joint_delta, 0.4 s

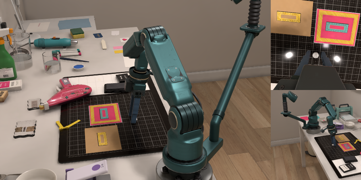R joints 30 43 83 12 51 -83, 300 -174 781, 12 12 -98, 71 -71 0, 36. Camera -383 700 1442, 54 -71 -45, -80 -59 -3

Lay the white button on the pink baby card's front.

R500502500501498499500
